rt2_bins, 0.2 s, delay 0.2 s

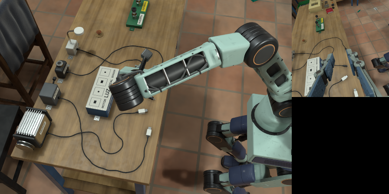R 513 30 334, -5 -76 -65, -100 3 4, 34. Base. Camera 412 605 1107, 10 -52 -85, -99 -17 -1

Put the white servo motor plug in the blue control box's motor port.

0 137 128 105 143 126 104 191 128 128 128
